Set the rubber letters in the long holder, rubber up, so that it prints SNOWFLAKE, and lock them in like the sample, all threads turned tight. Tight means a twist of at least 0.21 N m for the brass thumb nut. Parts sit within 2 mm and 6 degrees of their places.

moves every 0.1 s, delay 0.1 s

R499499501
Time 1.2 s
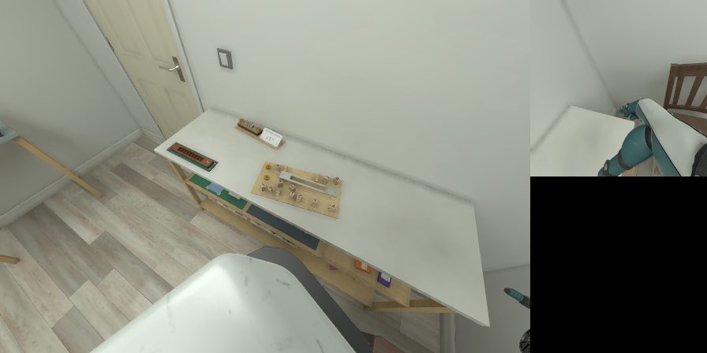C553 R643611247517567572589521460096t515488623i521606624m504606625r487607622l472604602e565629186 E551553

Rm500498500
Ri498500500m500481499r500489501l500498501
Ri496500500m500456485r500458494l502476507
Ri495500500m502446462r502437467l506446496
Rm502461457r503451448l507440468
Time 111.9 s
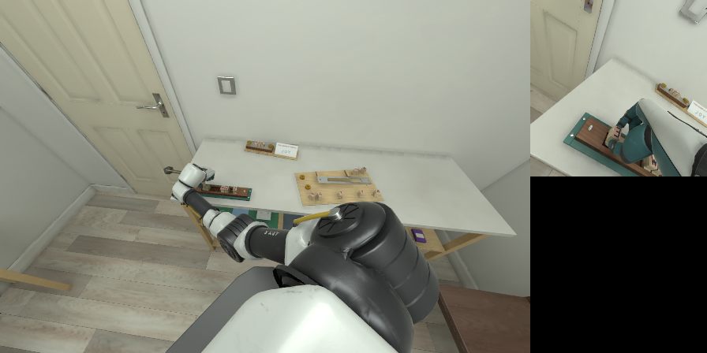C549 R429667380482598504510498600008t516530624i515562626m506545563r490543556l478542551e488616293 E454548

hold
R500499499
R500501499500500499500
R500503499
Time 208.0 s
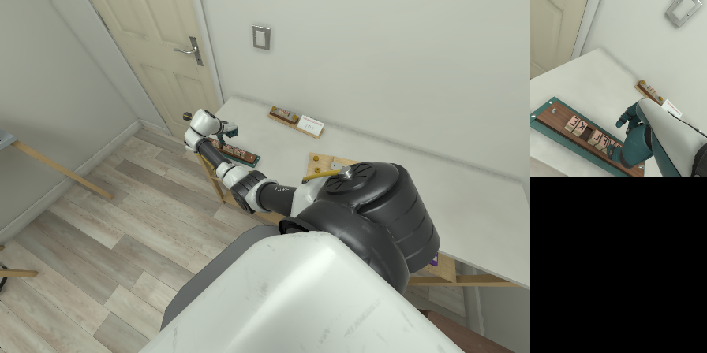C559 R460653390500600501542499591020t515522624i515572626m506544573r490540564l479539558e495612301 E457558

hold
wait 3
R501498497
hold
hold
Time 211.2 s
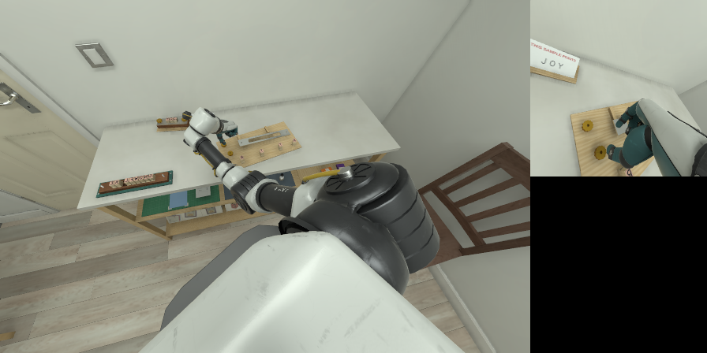C559 R460653390500600501542499591020t515522624i515572626m506544574r490540566l479539559e496612300 E457558

hold
hold
R513499501t500498500i500502499
R529500503500499500500t500497500i500503499
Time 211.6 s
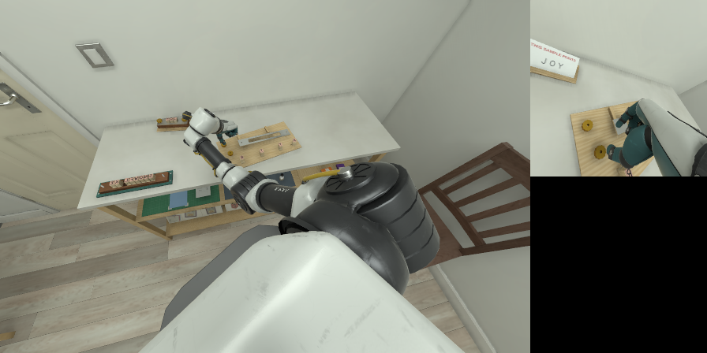C559 R460653390500600501542499591020t515522624i515572626m506544574r490540566l479539559e496612301 E457558

R550500506500496500500
R562498508500493500500t500499500
R570496510500491500500
R571495510500490500500
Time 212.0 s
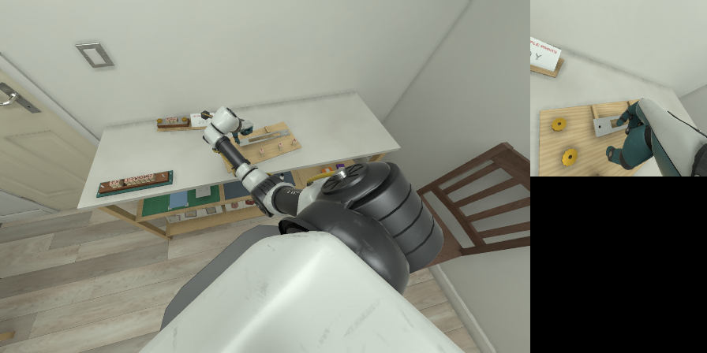C559 R480653393500600501536499593024t515519624i515574625m506544574r490540566l479539559e509618301 E457558

R570495509500488500500
R570496509500487500500
R570497509500485500500
R571498510500485499500
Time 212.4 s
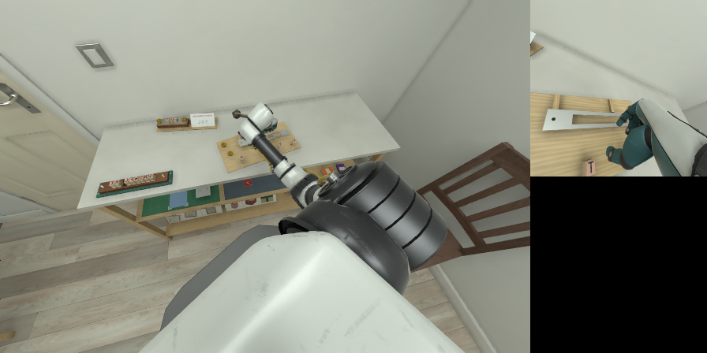C559 R506652397499600501521499598024t515519624i515575625m506544574r490540566l479539559e538621304 E457558

R568501509499485500500
R562506508499485500500
R550511506500487500500
R537516504500491500500
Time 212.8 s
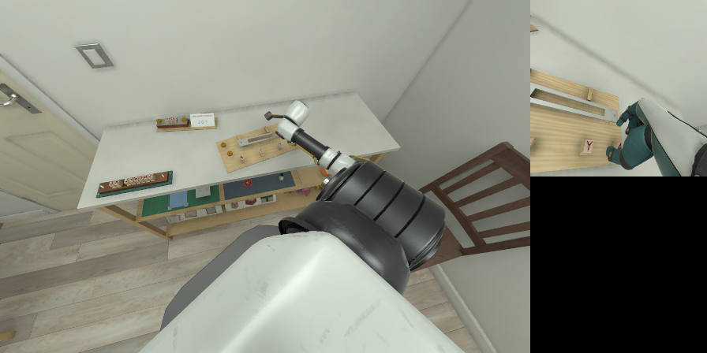C559 R531654401500600500500500600024t515519624i515575625m506544574r490540566l479539559e572608307 E457558

R521516502500495500500
R509514501
R502508500500499500500
hold
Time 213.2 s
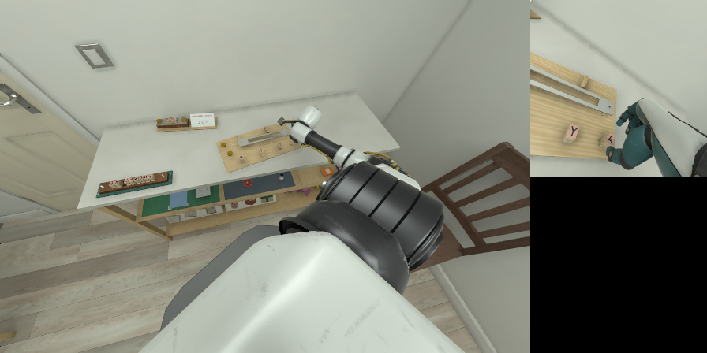C559 R539660402500600500493500600024t515519624i515575625m506544574r490540566l479539559e580602307 E457558

hold
R500499499
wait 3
R499498500
hold
hold
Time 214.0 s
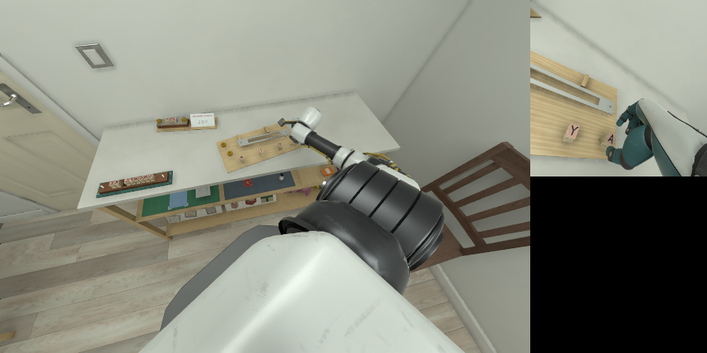C559 R539661403500600500493500600024t515519624i515575625m506544574r490540566l479539559e579602307 E457558

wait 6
R500504499500501500500t500505500i499497500
R501509499500502500500
R501513499t500505500i500497500
R501512500t500504500i500496500
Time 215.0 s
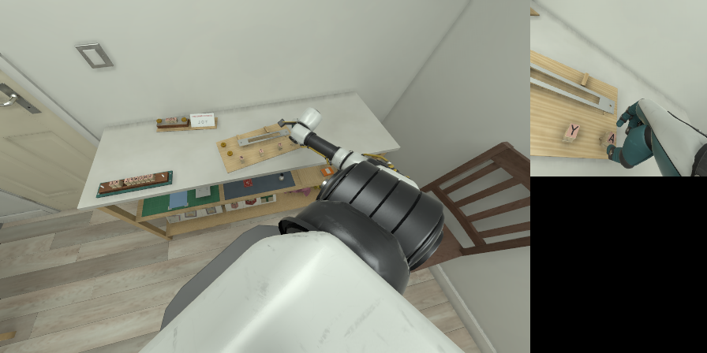C559 R540663403500600500494500600020t515523624i515573625m506544574r490540566l479539559e578604306 E457558

R500510499t500504500
R499507499t500504500i500496500
Rt500504500i500496500
Rt500504500i500496500
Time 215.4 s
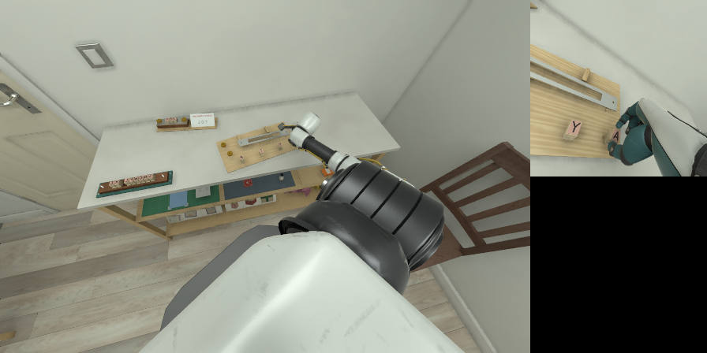C559 R540667403500600500495500600013t515528624i515569625m506544574r490540566l479539559e576607305 E457558

Rt500504500i500496500
Rt500504500i500496500
Rt500501500i500499500
R500496499t500505499i500496499m500500499r500500499
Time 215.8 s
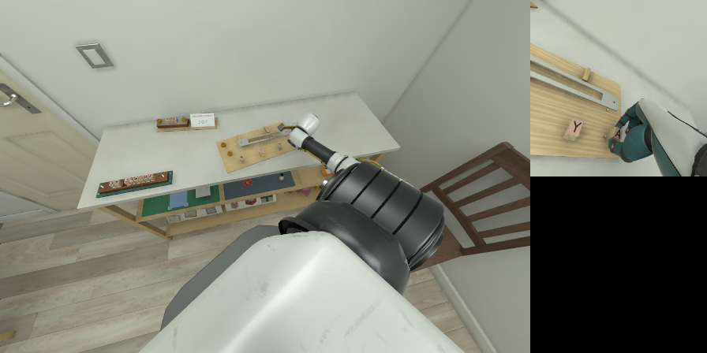C559 R540668403500600500495500600008t515531625i515566625m506544574r490540566l479539559e575607305 E457558

R500487500t501509497i502492498m500500497r500500497l501500498
R500476500t501511496i502489497
R499468499m500500497r500500497l501501497
R499466498t501510497i501488497m500500497r500500497
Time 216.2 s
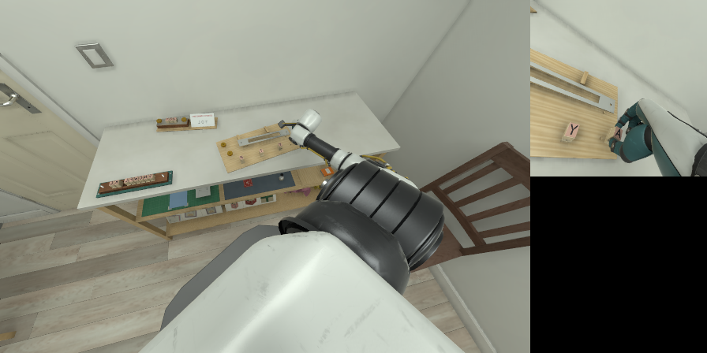C559 R540662403500600500495500600006t515533624i516565625m506544572r490540563l479539557e578604306 E457558

R499472499m500500497r500500497l500500498
R499480499i501489497m500500497r500500497l500500498
R499489499500500500500
Rt501511497m500500497r500501497l500501498
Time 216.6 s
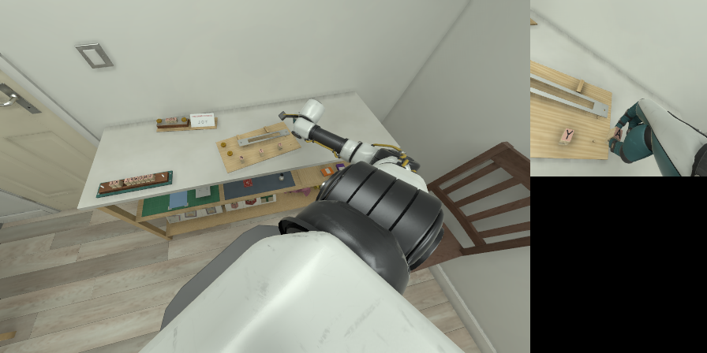C559 R540653403500600500495500600006t515532624i515564625m506544568r490540560l479539555e584596309 E457558

hold
Rm500500497l500501498
Rm500500497r499501498l500501498
B501501503
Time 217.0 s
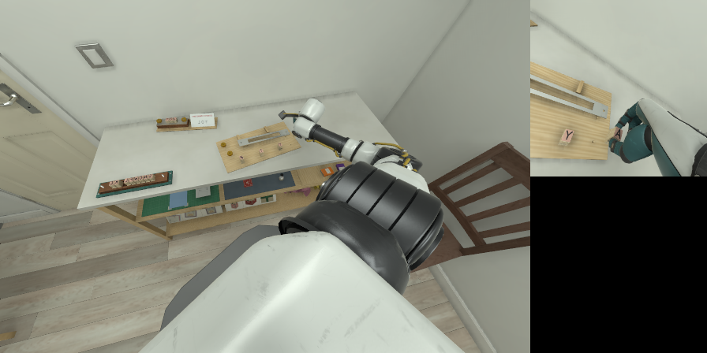C559 R540653403500600500495500600007t515532624i515564625m507544565r490541557l479541552e585595309 E457558

B505505513
B510510528
B514515543
B518520556
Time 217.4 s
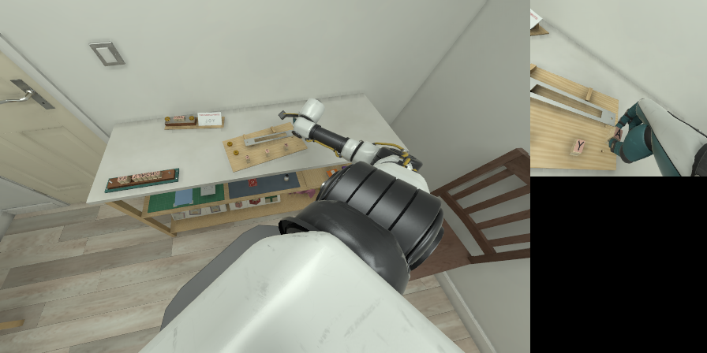C559 R539653403499600500495500600006t515532624i515564625m507544563r490542556l478541551e585595308 E457558

B522525566
B524527572
B524528575
B524529577
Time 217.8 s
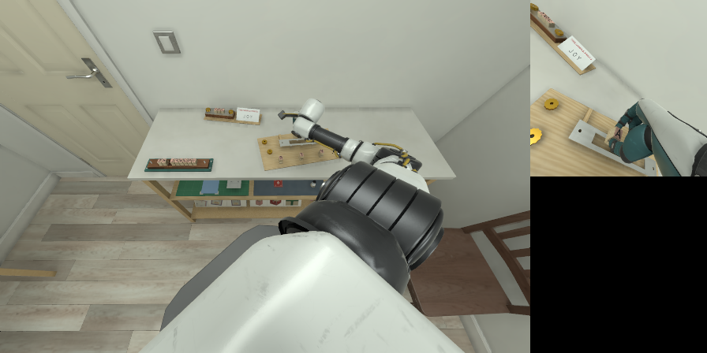C559 R540653402500600500495500600006t515532624i515564625m507544563r490542556l478541551e589595306 E457558

B523527573
B522525568
B520521559
R501499499 B515517546
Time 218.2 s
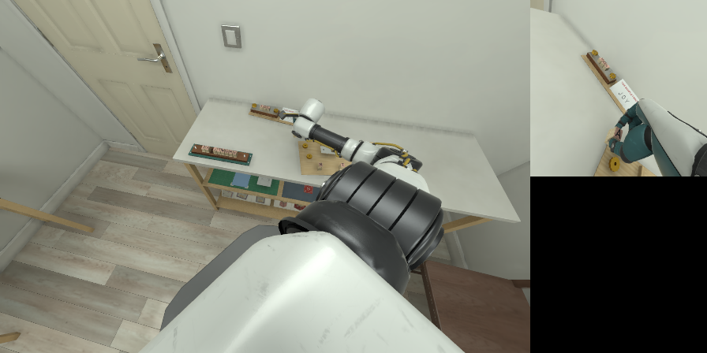C559 R540653403500600500495500600006t515532624i515564625m507544563r490542556l478541551e586595309 E457558

B511512532
B506506517
hold
hold
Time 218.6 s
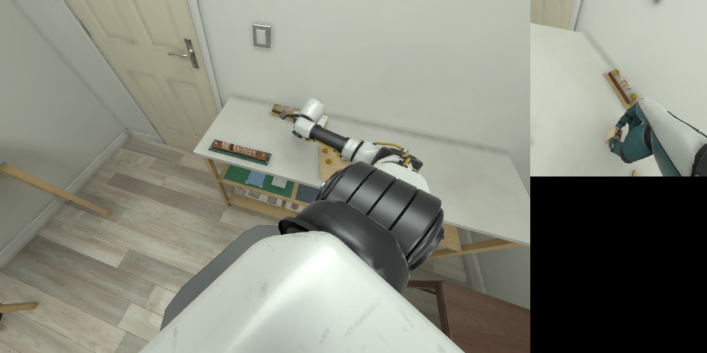C559 R541653403500600500495500600006t515532624i515564625m507544563r490542556l478541551e587595309 E457558

hold
hold
hold
hold
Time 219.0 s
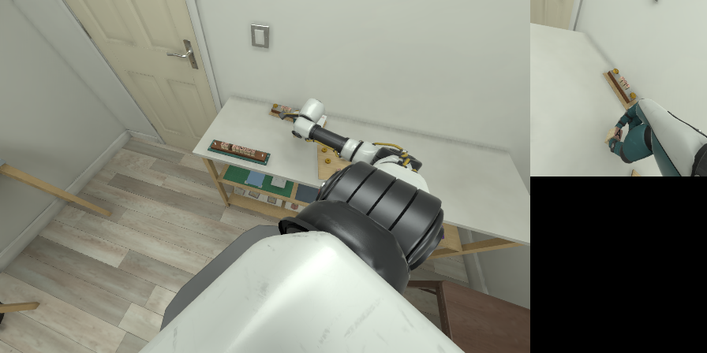C559 R540653403500600500495500600006t515532624i515564625m507544563r490542556l478541551e584595309 E457558

hold
hold
R488492505500502500500
R473486510500504500500
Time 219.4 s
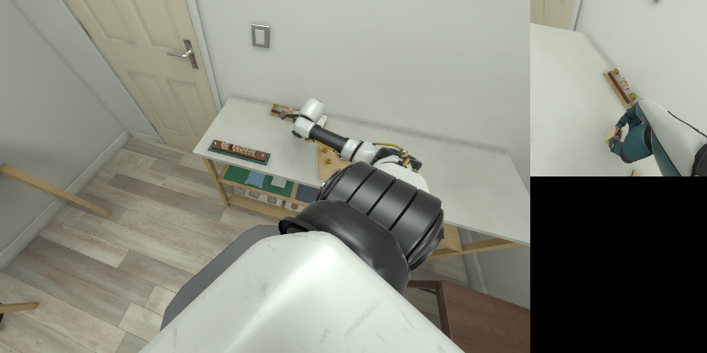C559 R539652403500600500495500600006t515532624i515564625m507544563r490542556l478541551e583596310 E457558

R454485514500507500500
R441490514500509500500
R433494510500509500500
R431496504500509499500
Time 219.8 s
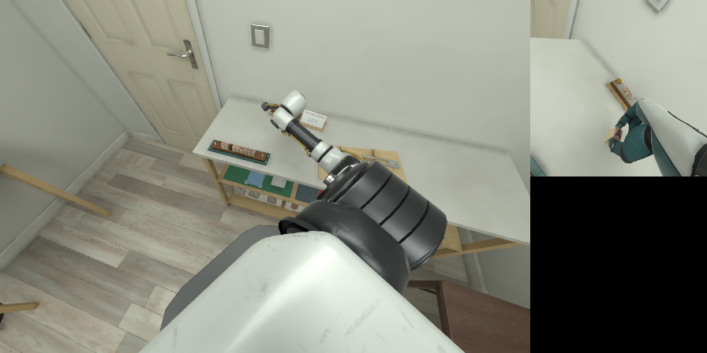C559 R522648408499600500505500600006t515532624i515564625m507544563r490542556l478541551e564608312 E457558

R432498497500509499500
R432500491501509499500
R434502485501509500500
R436504481500508500500
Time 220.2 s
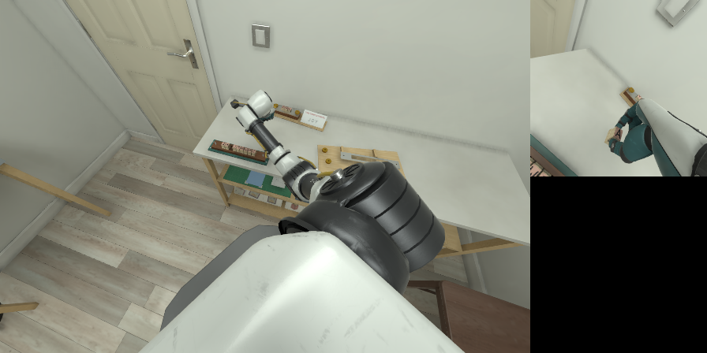C559 R497648407500600500516500599006t515532624i515564625m507544563r490542556l478541551e532616312 E457558

R438506477500508500500
R440508475500507500500
R447511475500506500500
R458512479501505500500
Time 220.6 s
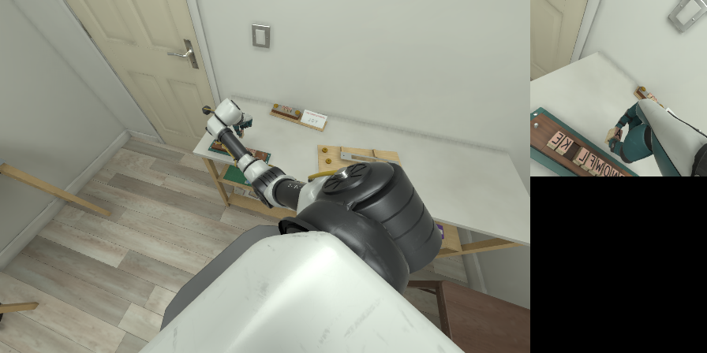C559 R471652397500600500527500596006t515532624i515564625m507544563r490542556l478541551e506615305 E457558

R473513485
R485512491500502500500
R496507496
R499502498
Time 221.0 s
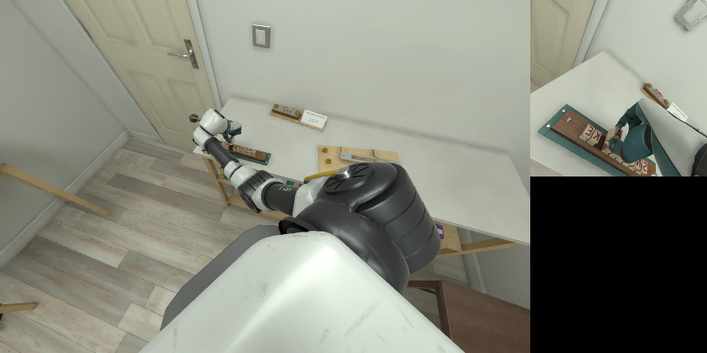C559 R463657394500600500531500595006t515532624i515564625m507544563r490542556l478541551e500614302 E457558

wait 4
R500498498
R501498498
hold
hold
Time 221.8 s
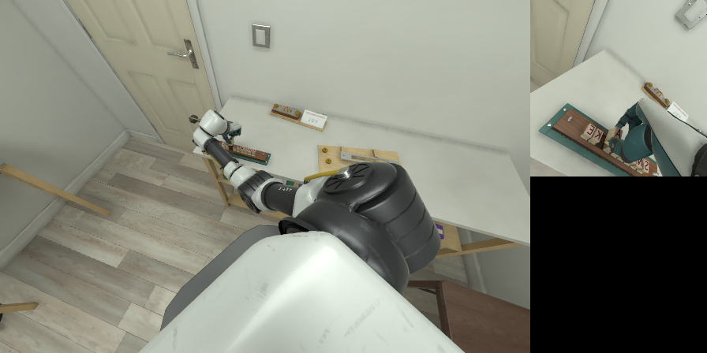C559 R463657393500600500531500595006t515532624i515564625m507544563r490542556l478541551e500614302 E457558

hold
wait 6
R498499497502500500500
R497499496504500499500
R496500494505499499500
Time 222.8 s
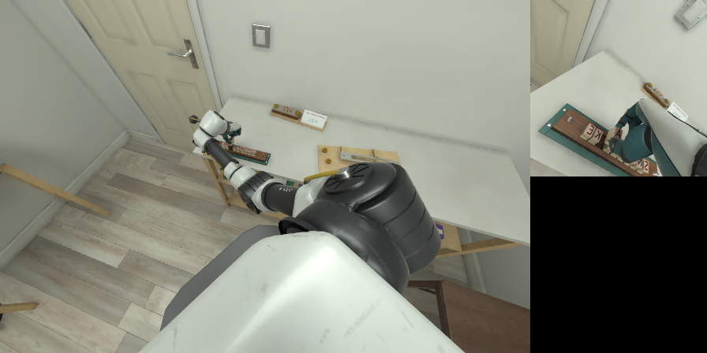C559 R463658393500600501531499595006t515532624i515564625m507544563r490542556l478541551e500614302 E457558

R496499495505499499500
R497501496
R498503498
R500505499
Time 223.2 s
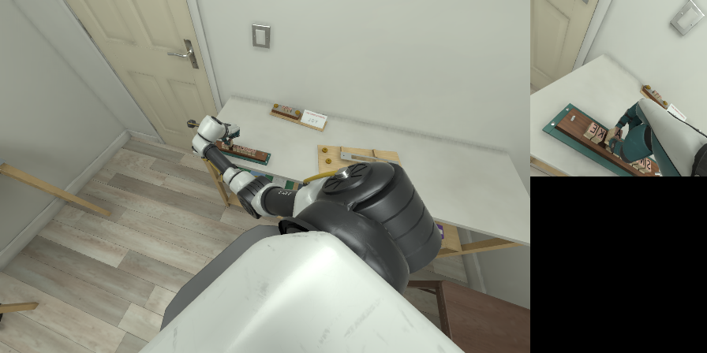C559 R462659392501600506530494595006t515532624i515564625m507544563r490542556l478541551e500615299 E457558

R500505499501500500500
R500504499
R500504498
R500504498
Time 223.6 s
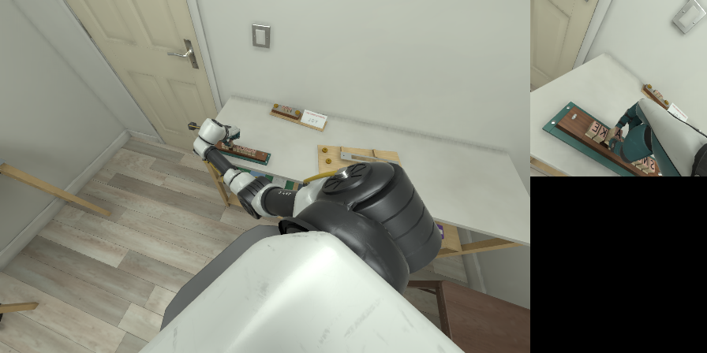C559 R462661392501600507530493595006t515532624i515564625m507544563r490542556l478541551e500616298 E457558

R500504498
R500504499
R500504499
R500504499t501510498i502488497m500501500r500501500
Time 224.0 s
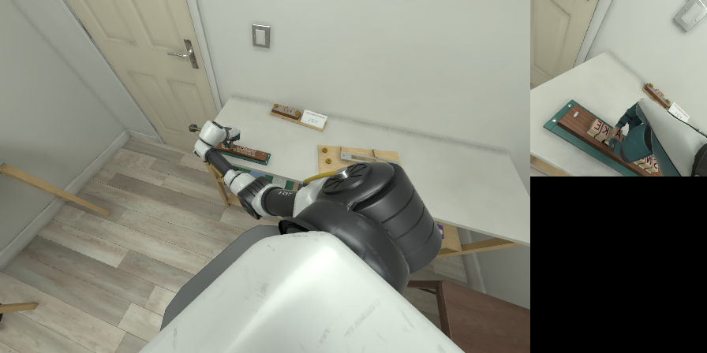C559 R462663392501600507530493595006t515532624i515564625m507544563r490542556l478541551e500616298 E457558

R500504499
R500504499
R500505499
R500505498
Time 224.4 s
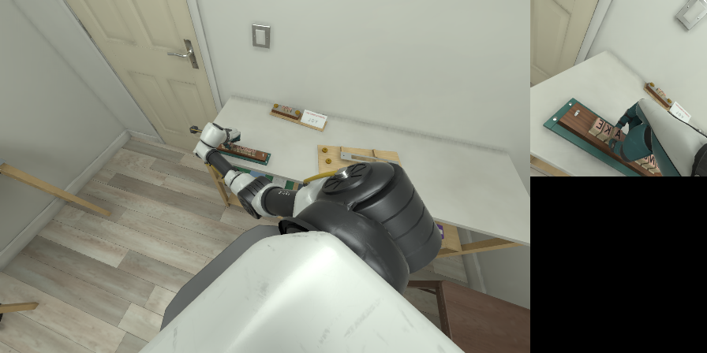C559 R462665392501600507530493595007t515532625i516564625m507545563r490542556l478541551e500616299 E457558

R500504498
R500502498
hold
hold
